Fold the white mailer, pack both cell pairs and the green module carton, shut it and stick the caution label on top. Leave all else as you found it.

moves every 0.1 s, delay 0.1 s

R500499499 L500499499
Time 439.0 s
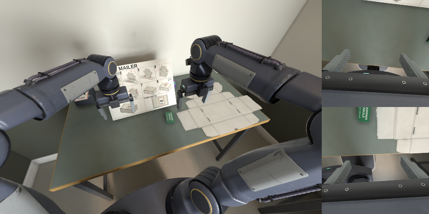C547 R531597342500600500594500534110e568537273 L452609340500600500594500534110e430539266

B500498500
B500492500
L500500499 B499485499
B499477499
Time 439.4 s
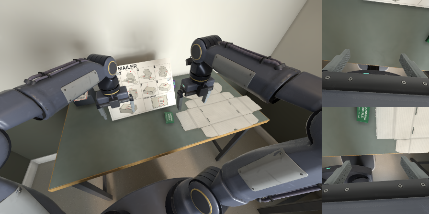C547 R531597342500600500594500534110e568537273 L453609340500600500594500534110e430539266

B498469499
B498461499
B498456498
B497450498
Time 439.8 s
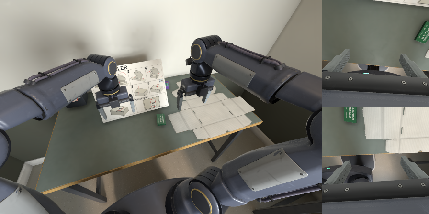C547 R531597342500600500594500534110e568537273 L453609340500600500594500534110e430539266

B497444498
B497440498
B497435498
B496432498
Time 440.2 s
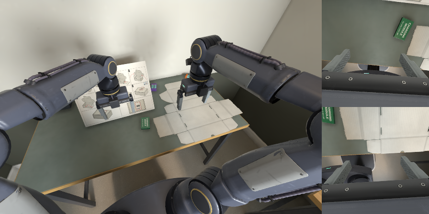C547 R531597342500600500594500534110e565537272 L453609340500600500594500534110e427539265

B496429498
B496428497
B496427497
B497429497
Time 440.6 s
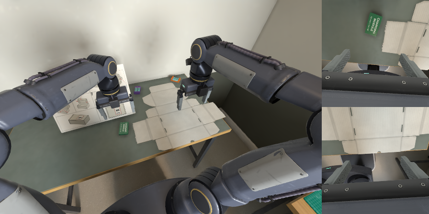C547 R531597342500600500594500534110e567537273 L452609340500600500594500534110e429539265

B497428498
B496431498
B496433498
B497438497
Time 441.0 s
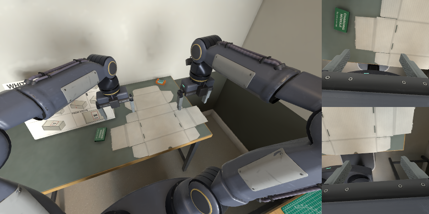C547 R531597342500600500594500534110e564537272 L452609340500600500594500534110e426539264

B497440497
B497446498
B497453499
B498458499
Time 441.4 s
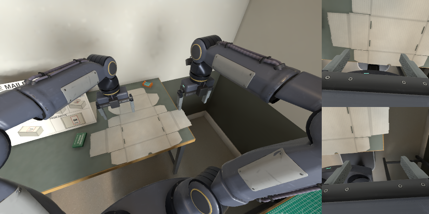C547 R531597342500600500594500534110e565537272 L452609340500600500594500534110e427539265

B498465499
B499472499
B499480499
B499488499
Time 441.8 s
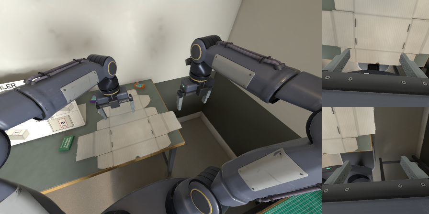C547 R531597342500600500594500534110e567537273 L452609340500600500594500534110e429539265

hold
hold
hold
hold
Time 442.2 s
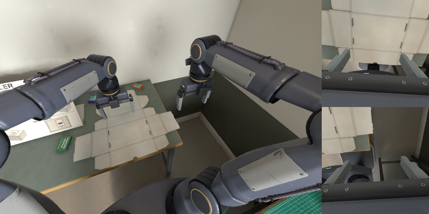C547 R531597342500600500594500534110e568537273 L452609340500600500594500534110e430539266

hold
hold
hold
R492509507500500500460 L489506501500500500460
R485518515500498500460 L478514503500502500460
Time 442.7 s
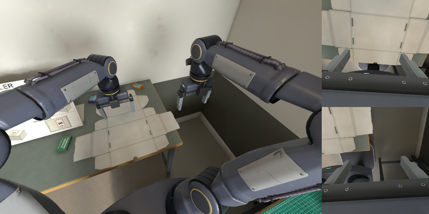C547 R531598343500600500594500534110e567537275 L452609340500600500594500534110e429539266

R482522519500489500460 L473517505500511500460
R482522519500480500500 L474516504500521500500
R482522519501475500500 L475516503500525500500
R482521519501474500460 L474517504501526500460
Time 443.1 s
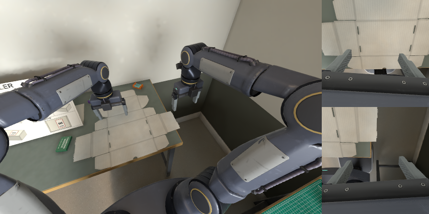C547 R523608351500600499585500552087e560536285 L441617342500600499599500514089e424541268

R482521519501473500460 L474516504501527500460
R482521518500474500460 L474516504500526500460
R482522519500474501468 L474517504500527500467
R482522519501474501500 L474517505500527500500
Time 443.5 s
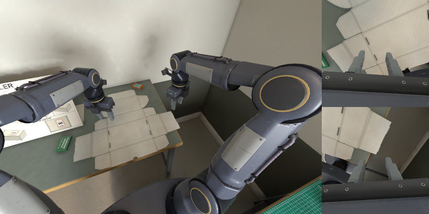C547 R517616359500600500563500578037e555537293 L432623344500600500598500480039e420543269

R483522519501474500500 L475516504500526500500
R483522519500473500500 L474516504501526500500
R482522519500473500500 L474516504501527500500
R482522519501474500500 L474516505500527500500
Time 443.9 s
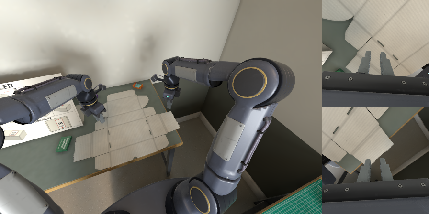C547 R508627368500600499523501597019e548542308 L419631346501600500580500440020e413547273

R482522519501474500500 L474516504500527500500
R483522520500473501500 L474517504500527500500
R483521519500474501500 L474516504501526500500
R484521519501476500500 L475516504501524500500
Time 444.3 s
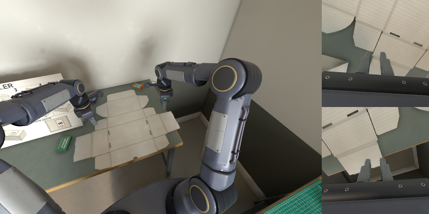C547 R502635376500600499489501599019e543547316 L409638348501600500554499416020e408551275

R482521518501485500500 L475516504500516500500
R483521518 L476516504
R490513511 L485510502
R497504503 L495503500
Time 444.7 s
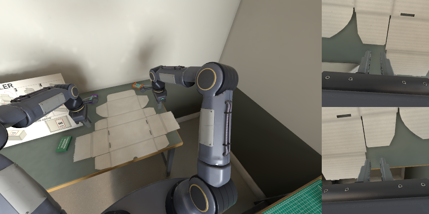C547 R494646385500600499467501594019e537556327 L398646351501600499533499406020e402557278

hold
hold
hold
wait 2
R501498499 L501498499
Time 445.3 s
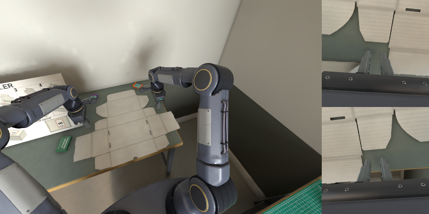C547 R493646385500600500467500594019e537556327 L398646351501600500533499406020e402557278

hold
hold
hold
R497511498500496500500 L504511500501503501500
R494522497500493500500 L507522501501506501500
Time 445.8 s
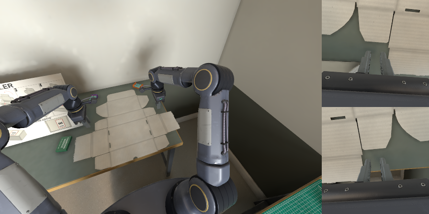C547 R494646385500600500466500594019e537556328 L398646351501600500533500406020e402557279

R495521497500494500500 L505521501
R498511498 L503511500
R497503498 L504503500
R496500497501500500500 L506500500501501501500
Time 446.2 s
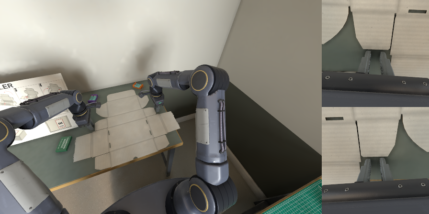C547 R492653384500600500460500592019e535558329 L400653351500600500528500404020e402559281

R496498498506500502500 L504498500506501502500
R496497498511500504500 L504497500511500503500
R496495497513500506500 L504495500513500504500
R497495498512501506500 L504495501513499504500
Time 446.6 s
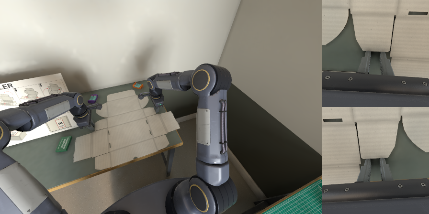C547 R491653384498600508461492592019e536555327 L400653351497600508528509404020e402556278

R497496498508505505500 L504497501509495501500
R497498497502509503500 L504498500503491498500
R497498498495507500500 L504498500496493496500
R496496498489502498500 L504496501491498495500
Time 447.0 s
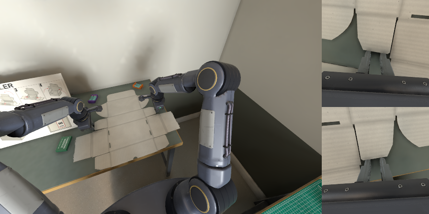C547 R491652384495598519469480593019e537552323 L400652352492598518536520409020e404553275

R495493498485498501500 L505494502489502490500
R494491497483495506500 L506491501491504485500
R493488496487496511500 L508488501497504483500
R491486496492498514500 L510486502503502484500
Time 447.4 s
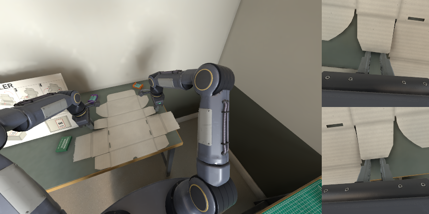C547 R490650383491600498466499594019e539557328 L401650352507600505535502406020e399558277

R493485496495500512500 L508485502504500488500
R491486496497500509500 L509486503503500491500
R487488495498500505500 L513488504
R484490493 L517490505
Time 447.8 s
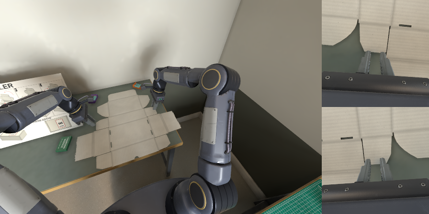C547 R486644382477597492466500594019e543557328 L405644353523597509534501406020e396559275

R480492491 L521492507
R479495491 L522495507
R478498492 L522498507
R480500492 L521501507
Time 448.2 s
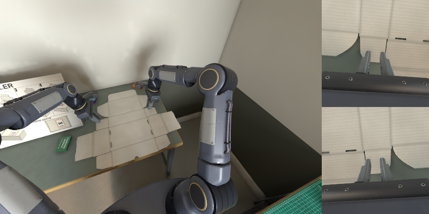C547 R477641379476597491466500594019e539557328 L414641356524597509534500406020e400558278

R480503492501500498500 L520504507500500501500
R482506492502500496500 L519506506499500503500
R483510493502500495500 L518509505498500505500
R485512494502500494500 L516512505498500507500
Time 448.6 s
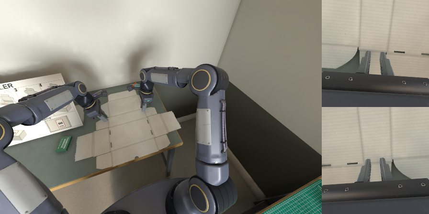C547 R469643376479598493466500594019e532558329 L423644359521597508534500406020e405558282

R489513496503500495500 L512513503498500506500
R491513496502500496500 L509513502499500505500
R495512496 L506511501
R497509498 L503509500
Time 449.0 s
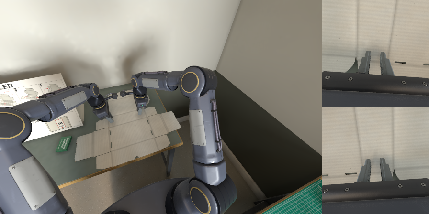C547 R464649374486599495466500594019e526559329 L427649361513599505534501406020e409560287

R499508499 L502508500
R502506500 L502507500
R510504502 L509504502
R516500505 L516500504
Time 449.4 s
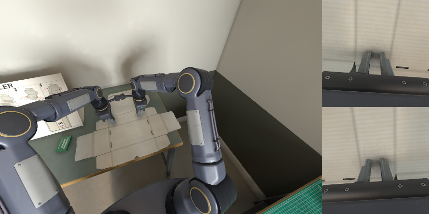C547 R464653374486599495466500594019e526560330 L428653362513599505534501406020e410561288

R513495504 L514496504
R506489501 L507489502500500500500
R501472499501500498500 L500472499500500501500
R504456499 L496456496499500502500
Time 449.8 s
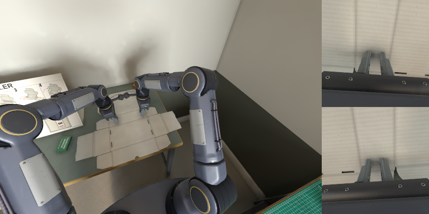C547 R468651376486599495466500594019e528559330 L433651363513599505534501406020e411561289

R517454497501500497500 L488454487499500502500
R531467495501500497500 L480466477499500502500
R543481494501500497500 L471482467499500503500
R550495492501500498500 L467495462499500503500
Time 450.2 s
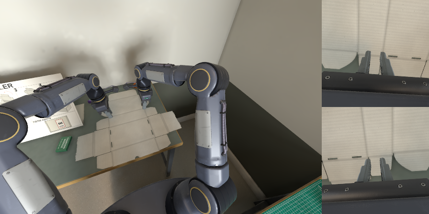C547 R475634375490599497466500594019e533552323 L428634358510599504534501406020e411553281

R554502492501500497500 L463502459499500502500
R554503492501500497500 L464502459499500502500
R554503492500500497500 L464503459499500503500
R554503492500500498500 L464504459499500503500
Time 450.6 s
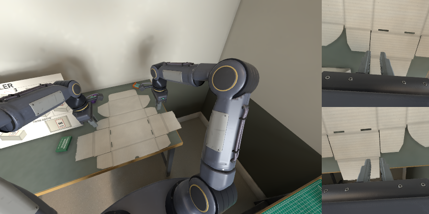C547 R500634372494600499466499594019e549545313 L411634340506600503534501406020e405546263

R552508493501500497500 L464509461498500503500
R549515494501500497500 L465515465
R546525497501500497500 L466524469499500503500
R539529499501500498500 L471529474499500503500
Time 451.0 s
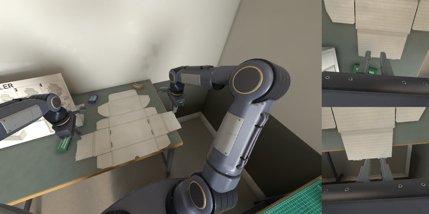C547 R519638369497600499466500594019e555544309 L397638326502600501533501406020e403544255

R524521500 L482520484
R509507500500500499500 L494507494
L500499499
hold
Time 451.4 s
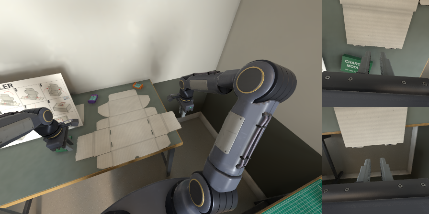C547 R530646369500600500466500594019e557545309 L389646319500600501533500406020e401545253

R498500499 L500500500
R493504496501499500500 L497504500500501500500
R488510494501498500500 L494509500500503500500
R489513496500497500500 L497513500500504500500
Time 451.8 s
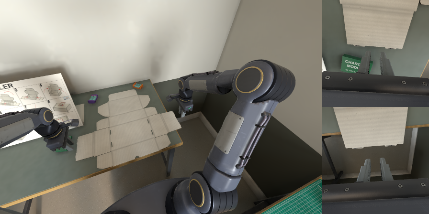C547 R528647368500600501465499594019e556545310 L388648319500600500532500405020e400546255

R494515497500496500500 L501515500500504500500
R498513498 L502512500
R499509498500499500500 L502508499
R497504498 L504504500
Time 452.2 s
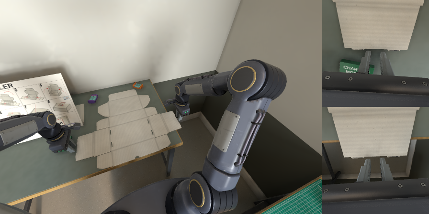C547 R525653367500600501461499592019e555547313 L388653319500600500528500404020e399548257

R495501498 L505501501
L504499501
R497499498
hold
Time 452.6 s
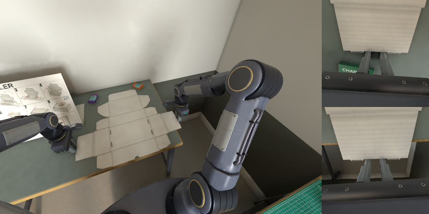C547 R525654367501600500461500592019e555547313 L389654320499600500529500404020e399548258

hold
R497498498505499503500 L504498500506501501500
R496496498511499505500 L505497501511501503500
R496495498514499506500 L505496500514501504500
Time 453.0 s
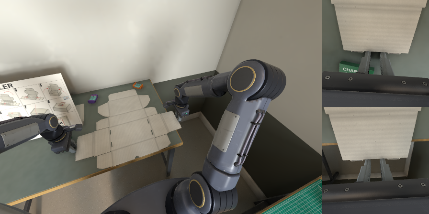C547 R525654367499600505461495592019e555546312 L389654319497600505528506404020e400547256

R496495498513500506500 L505495501514500504500
R496496497508505505500 L505496501509495501500
R496498497501509503500 L505498501503491498500
R496498498494507500500 L504498501496494496500
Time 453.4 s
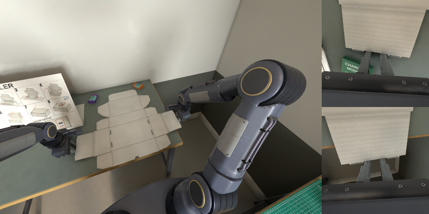C547 R525652367494598520467479592019e557542305 L389652320492598519533521408020e402543250

R496496499489502499500 L504497501491498494500
R495493498486497501500 L505494501489502490500
R494490497484496505500 L506490502491504486500
R493486497487497511500 L508486502497504483500
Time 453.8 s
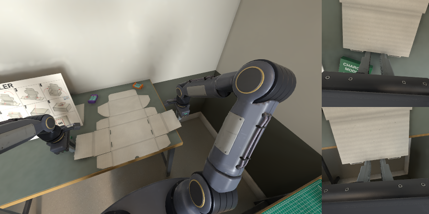C547 R524650367494600501468497595019e557545310 L389650320504600505535503406020e399546254

R491484496491498515500 L510484503503502483500
R489482495495499513500 L513483503505500486500
R485482494497500509500 L515483505504500491500
R479484492498500505500 L521483507502500495500
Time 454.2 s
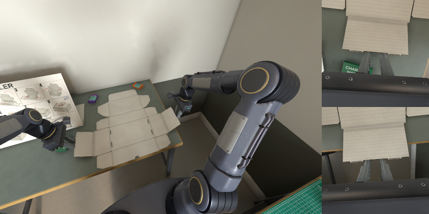C547 R521644366479598493467500594019e560546309 L392644321521597508534500406020e397547251

R474486490 L527485509
R470489488 L531489510
R473492489 L528493509500500500500
R491495496502500497500 L509495502499500504500
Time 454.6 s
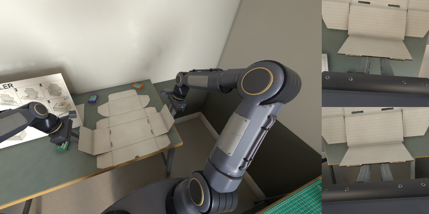C547 R509639362477597492467500594019e558544307 L404639325524597509534500406020e400545251

R513496503503500493500 L488495494497500508500
R525495507504500491500 L476495490497500509500
R527494510504500490500 L473494491497500510500
R528492516504500488500 L468492494496500511500
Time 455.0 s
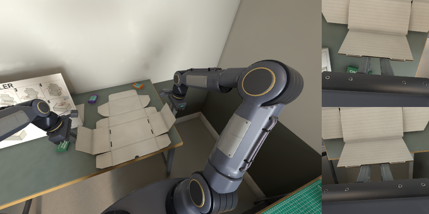C547 R516637364487599496467499594019e558543306 L398637323513599505534500406020e401544250

R525489522504500488500 L467490501495500512500
R502492525503500492500 L483493518497500508500
R477496526 L502496535
R463498526 L511498544
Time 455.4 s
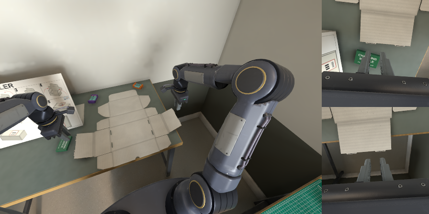C547 R520634374500600501466500594019e556544309 L388634327500600500534500406020e402545254

R461499525 L514499544
R463506521 L516506539
R465516516 L517516535
R469528509 L518527527
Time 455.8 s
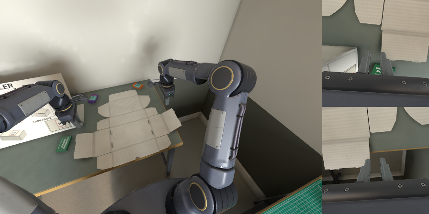C547 R502637384501600500466500594019e543552323 L395637347500600500534500406020e402553273

R475533502 L517533518
R486522499 L511522508
hold
L501499499
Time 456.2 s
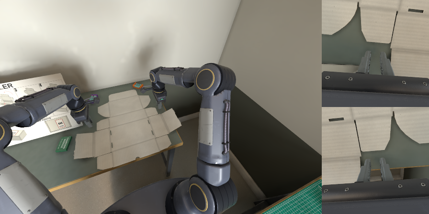C547 R495646385501600500466500594019e538556327 L400646352500600500534500406020e403557279

hold
R501501499 L501501499500501500500
R500510497500497500500 L503510498500504500500
R500519496499494501500 L506519497500506500500
